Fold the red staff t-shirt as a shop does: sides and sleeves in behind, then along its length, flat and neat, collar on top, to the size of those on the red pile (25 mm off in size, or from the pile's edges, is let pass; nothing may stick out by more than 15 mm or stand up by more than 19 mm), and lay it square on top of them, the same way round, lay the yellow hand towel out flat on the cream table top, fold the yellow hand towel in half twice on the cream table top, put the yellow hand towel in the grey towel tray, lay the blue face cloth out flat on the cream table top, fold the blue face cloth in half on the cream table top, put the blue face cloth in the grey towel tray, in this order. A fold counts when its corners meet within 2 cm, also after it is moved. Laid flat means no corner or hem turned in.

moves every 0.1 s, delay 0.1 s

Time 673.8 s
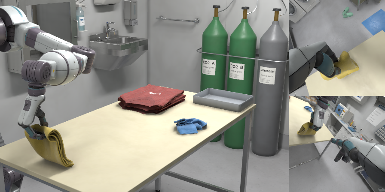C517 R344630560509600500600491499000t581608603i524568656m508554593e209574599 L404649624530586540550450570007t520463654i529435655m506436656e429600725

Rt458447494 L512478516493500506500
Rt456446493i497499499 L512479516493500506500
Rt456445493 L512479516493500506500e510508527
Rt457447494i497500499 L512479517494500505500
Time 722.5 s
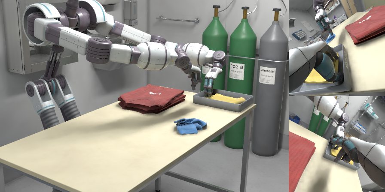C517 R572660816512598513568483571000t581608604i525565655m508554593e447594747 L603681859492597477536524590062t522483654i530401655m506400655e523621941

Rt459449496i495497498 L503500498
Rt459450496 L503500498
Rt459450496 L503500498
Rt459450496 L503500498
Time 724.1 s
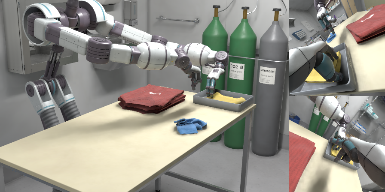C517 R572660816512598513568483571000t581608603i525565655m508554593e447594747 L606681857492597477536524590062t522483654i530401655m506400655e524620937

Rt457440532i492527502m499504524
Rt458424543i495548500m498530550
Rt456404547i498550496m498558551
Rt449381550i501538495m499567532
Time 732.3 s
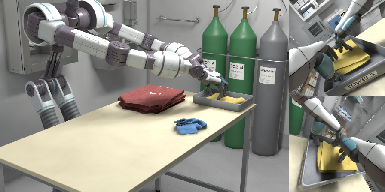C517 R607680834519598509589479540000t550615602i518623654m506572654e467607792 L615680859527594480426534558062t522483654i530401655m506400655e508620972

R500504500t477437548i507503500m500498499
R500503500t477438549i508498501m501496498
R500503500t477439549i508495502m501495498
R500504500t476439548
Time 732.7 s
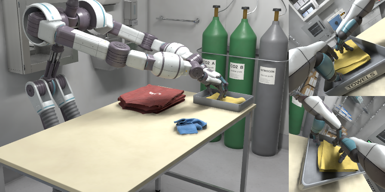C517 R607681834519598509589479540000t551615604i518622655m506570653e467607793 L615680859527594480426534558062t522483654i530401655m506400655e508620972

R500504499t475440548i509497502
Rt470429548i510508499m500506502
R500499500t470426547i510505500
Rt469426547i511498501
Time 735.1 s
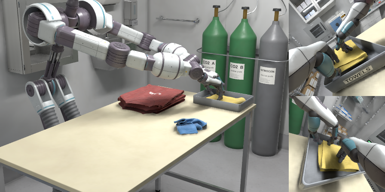C517 R607682834519598509589479540000t552616605i522593655m506572654e467608793 L612680861530593477427537557027t522466653i530418654m506418654e505620976

Rt469427548i507485500
Rt469427548i507483499 L500500500
Rt469427548i508481499
Rt471431547i507481499m500500501
Rt472436546i508485499m500502500
Rt472434547i508478498m500503501
Rt473432547
Rt470436546i508476497
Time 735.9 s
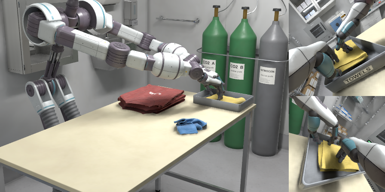C517 R607682834519598509589479540000t554615605i524589656m506572654e467608793 L612680861530593477427537557030t522468653i530417654m506417654e505620976

Rt469430548i507472495m500503501
Rt470433547i506470494
Rt469437546i504468493
Rt467431548i503468492
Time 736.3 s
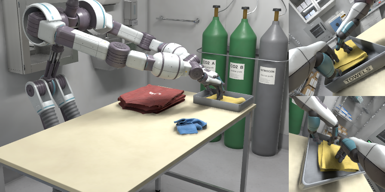C517 R607682834519598509589479540000t555615605i527582656m506573654e467608793 L612680861530593477427537557030t522468653i530417654m506417654e505620976

Rt470436547i503468491
Rt467432547i503473491
Rt470431548
Rt466432548i500485494m499502501
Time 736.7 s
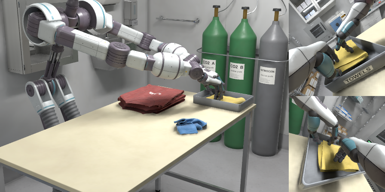C517 R607682834519598509589479540000t557615605i530561652m506574654e467608793 L613680861530593477427537557030t522468653i530417654m506417654e505620976

Rt466432548
Rt467432548i500492496
Rt467430548i501494497
Rt467431548i501497499
Rt469436547i502501500
Rt467436547i502503502m500501501
Rt466430548i503506502m501501500
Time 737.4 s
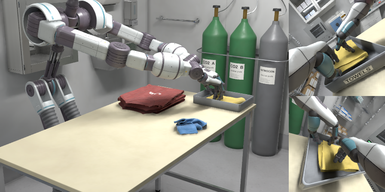C517 R607682834519598509589479540000t557615604i530559650m505574655e467608793 L612680861530593477427537557030t522468653i530417654m506417654e505620976

Rt469435548i503509503
Rt469435547i504510503m501500500
Rt466430548i504512503
Rt468436547i504513503
Rt465431548i504514504
Rt466432548i504516504m499499500
Rt467435547i504517504
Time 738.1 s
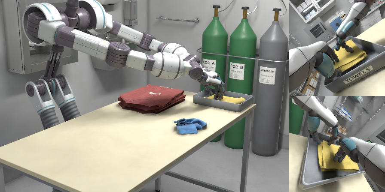C517 R607682834519598509589479540000t557615604i530565652m506574655e467608793 L612680861530593477427537557030t522468653i530417654m506417654e505620976

Rt469433548i504517504
Rt467435548i503518504
Rt465434547i503518503
Rt466429549
Rt466431548i504517503
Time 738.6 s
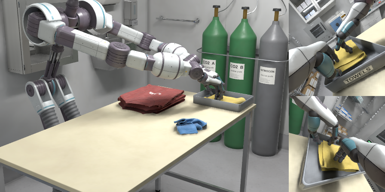C517 R607682834519598509589479540000t557615605i530571654m505574655e467608793 L612680861530593477427537557030t522468653i530417654m506417654e505620976

Rt465431548
Rt470430548i504518503m501499500
Rt469433548
Rt469432548
Rt469436547i504518502
Rt467434547
Rt466429548
Rt470432548
Rt466429549i504519503m499499500
Rt468435547
Rt468433548
Rt466429548i505518502m500500499
Rt469436546i505518502
Rt467432548
Rt469430549i505519503
Rt466435547
Rt466429548
Rt469435547
Rt465431548m501499501
Rt469431548
Rt467435547
Rt469432548
Rt469436547i505517502
Rt466431548
Rt466432548
Rt468437546i505517502m499500499
Rt469433548
Rt466432548
Rt467434547
Rt468432548m500501500
Rt467436547
Rt465434547
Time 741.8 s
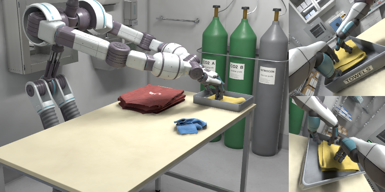C517 R607682834519598509589479540000t557615605i530574655m505573654e467608793 L612680861530593477427537557030t522468653i530417654m506417654e505620976

Rt466429548m500500501
Rt465431548
Rt468432548
Rt468432548
Rt468436547
Rt468437546m501501500 L500500500501500502500
Rt468433548 L500499499502500504500
Rt468435547 L501498499504500505500
Rt469433548i505516502m500500501 L500498499505500507500
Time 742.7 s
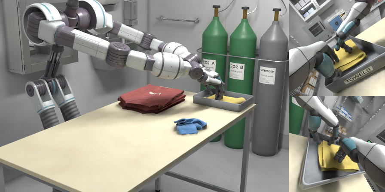C517 R607682834519598509589479540000t557615605i530574655m506573654e467608793 L612680861526594479425533558030t522468653i530417654m506417654e506619975

Rt466431548 L501497498506500508500
Rt466435547 L501498498507500508500
Rt467430548 L501498499506500508500
Rt469430548 L501499499505500507500
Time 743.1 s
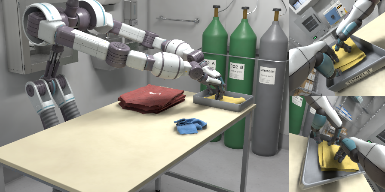C517 R607682834519598509589479540000t557615605i530573655m506573655e467608793 L612679861515598488422519560030t522468653i530417654m506417654e510616971

Rt468431548m499501500 L500499499504500505500
Rt470432548 L500501499503500504500
Rt466431548 L501502500503500504500
Rt467433547 L501502499503501503500
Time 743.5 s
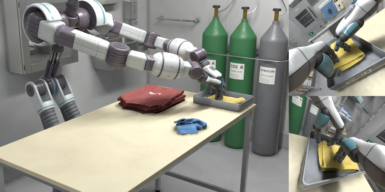C517 R607682834519598509589479540000t557615604i530573654m505573655e467608793 L612679861508599493421510561030t522468653i530417654m506417654e513616968

Rt469436547 L501502499503500503500
Rt466432547 L501502500502500503500
Rt469430548 L501501499501500502500
Rt466431548 L500501500501500501500
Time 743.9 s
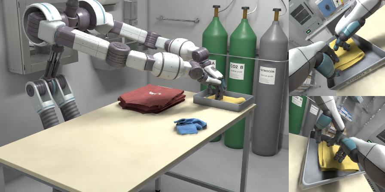C517 R607682834519598509589479540000t557615605i530573654m505573655e467608793 L612680861503600497421505561030t522468653i530417654m506417654e515616965

Rt467432548m501501500
Rt468437546 L499501501
Rt469433548 L498501501
Rt466432548 L498501501
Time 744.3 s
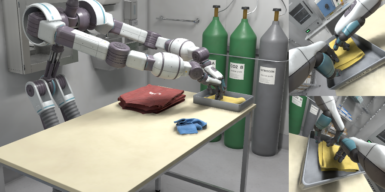C517 R607682834519598509589479540000t557615605i530573654m506574654e467608793 L612680861503600498421504561030t522468653i530417654m506417654e515616964

Rt467434547 L498500501
Rt468432548 L497500502
Rt467436547 L497500502
Rt465434547m499500500 L498501502
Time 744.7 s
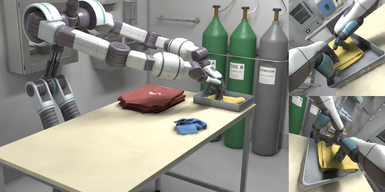C517 R607682834519598509589479540000t557615605i530573654m506574654e467608793 L611680862503600498421504561030t522468653i530417655m506417654e514616966

Rt466429549 L498501501
Rt465431548 L498501501
Rt468432548m500499501 L498500502
Rt468432548
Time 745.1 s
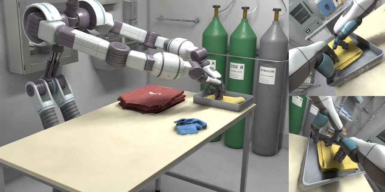C517 R607682834519598509589479540000t557615605i530573654m505574654e467608793 L610680862503600497421504561030t522468653i530416655m506417654e514615967

Rt468436547
Rt468437546i504517503 L500501500
Rt468433548 Li500501500
Rt468435547m500500499
Rt469433548
Rt466431548i505514502
Rt466435547
Rt468431548i504513502m500499500
Rt466434547i504513501
Rt466429548
Rt466431548i504513501
Rt469432548 Li500501500
Rt466431548
Rt469432548m501500500
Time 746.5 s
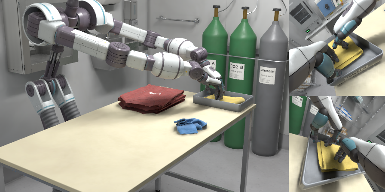C517 R607682834519598509589479540000t557615605i530572654m506573654e467608793 L609680863503600497421504561030t522468653i530417655m506417654e514615967

Rt468432548i505515503
Rt468436547 Li500501500
Rt467432548
Rt466432548
Rt469430548m499500500
Rt467432548 Li500501499
Rt468436546
Rt469432548
Rt467436547
Rt466434547i505513501
Rt466429548
Rt465431548
Rt468432547
Rt468432547
Rt468436547i505515503 Li501500501
Rt468437546
Rt467431548i505515503
Rt468435547
Rt467434547 Li499500500
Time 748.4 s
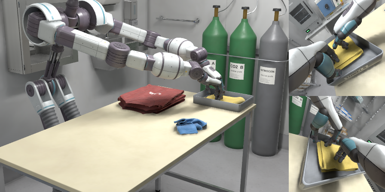C517 R607682834519598509589479540000t557615605i530574655m506573654e467608793 L609680863503600497421504561030t522468653i530417655m506417654e514615967

Rt466435547
Rt466429549
Rt465431548 Li500500499
Rt468432548m501500501
Rt468432547
Rt468436546
Rt468437546i504513501
R500500500t467431548i504512501m500500499 L500501500
R500498500t469435547
R500496500t466433547 L500502500
R500493500t468436547m499500500 Li500500501
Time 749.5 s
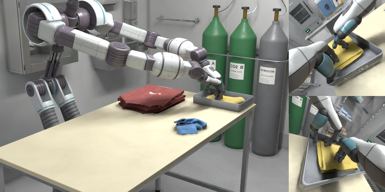C517 R607682834519598509589479540000t557615605i530572654m506573654e467608793 L609680863503600497421504561030t522468653i530417654m506417654e514615967

R500491500t469435547i502509502
R500489500t467432547i501503501
R500489500t469430548i500502501
R499488500t467435547i501503501
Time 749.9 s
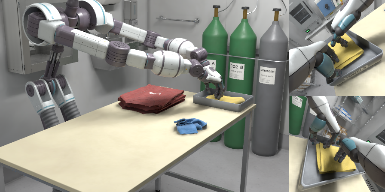C517 R607678834519598509589479540000t556615605i529570654m506573654e467606791 L609680863503600497421504561030t522468653i530417655m506417654e514615967

R498486500t468429548i500505502
R497485498t472434547i500506502
R495484498t471433546i500506502 L500500500
R494484498t471429546i500506502 L500498500
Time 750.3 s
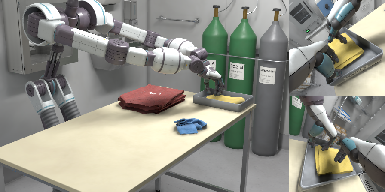C517 R606672833519598508589479540000t553615605i527568654m506573654e466603786 L609680863503600497421504561030t522468653i530417655m506417654e514615967

R494485497t472429546i500506502e497487484 L500495500
R494487498t477430546i500506502 L501492500500501500500i500499499
R493488496t478434545i500506502 L501490500500502500500
R491490495t479431546i500507503 L501489499500502499500
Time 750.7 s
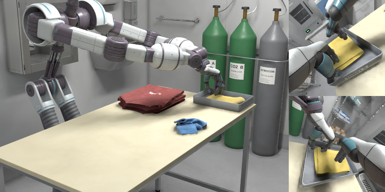C517 R603666832519598508589479540000t551615604i525569655m505573654e465597779 L609678863503600497421504562030t522468653i530417655m506417654e514615967

R489490492t480430546i499507502 L501489499500502499500
R487490490t481431545i499506501 L500489499500502500500i500501500
R485491488t478428546i499503500 L500492499499502500500
R484490487t482433545e486503476 L500494500499503500500
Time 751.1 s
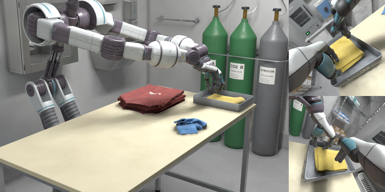C517 R599661829519598508589479540000t551615603i524572656m505573654e462594771 L610674862504600497423504564031t522468653i530416654m506417654e514613968

R483491485500499500500t479428546i499505501 L500497501500504500500
R483492484t481433546 L500499500500504500500
R483492484500499501500t481433545 L499500499500505500500
R482493485501499501500t482429546 L499500499499507500500e501496501
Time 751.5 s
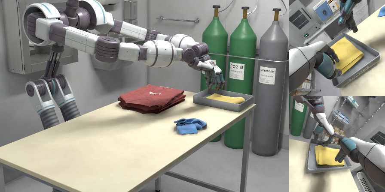C517 R590657822519598508589479541000t551615603i524572656m505573654e454594757 L610672862504600496428505569030t522468653i530417654m506417654e514612968

R483493486t482429546 L499499500499509500500
R485494486500499500500t479429546 L498499500499510500500
R487495487t482436544 L498499500499512500500
R489496489500499501500t481431546 L498500500499513500500
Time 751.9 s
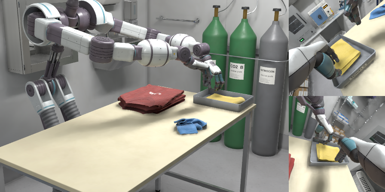C517 R584654817519598509588479542000t550615602i524572656m505573654e450593750 L609672862503600495436506577030t522468653i530417654m506417654e515611968

R492496492t479429546 L498500499499514500500
R495498494t482430546 L497500499500514500500
R497499497t481432545 L497500499500515500500
R498499499t481434545 L497500499499516500500
